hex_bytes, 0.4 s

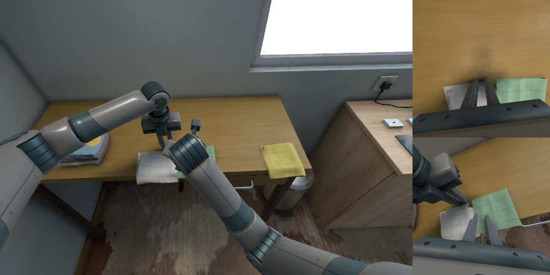R -72 585 407, -12 85 52, 91 30 -28, 21. L -155 634 502, 0 100 4, 99 0 15, 19. Base. Head -3 49. Camera 1489, 0 75 66, 100 0 0

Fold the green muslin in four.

85C7E27E58185A6ADAD0C8167ED8018007F77E4DA7800800800800800
